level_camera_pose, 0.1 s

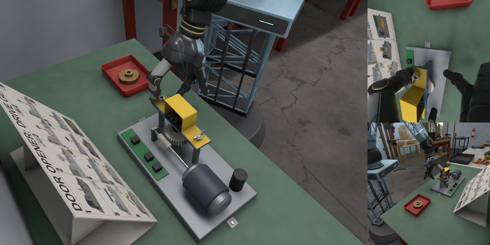R -7 539 585, -27 94 -21, 75 34 57, 72, tips 0 -49 176, 30 122 159, 0 47 178, -30 122 160. Camera 676, 5 75 66, 100 -7 0
R498635396473594479575534557072t500500500i500500500m500500500r500500500

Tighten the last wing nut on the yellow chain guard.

R501635401473594479574534557072i500504496r500504496
